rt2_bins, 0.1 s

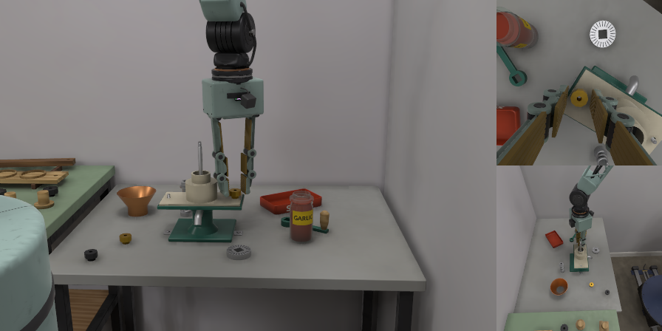R 388 -738 124, -1 0 -100, 36 93 0, 37. Base. Camera -550 45 512, 72 -64 -27, -66 -75 -1

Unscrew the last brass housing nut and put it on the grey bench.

0 128 128 128 128 128 96 201 128 128 128
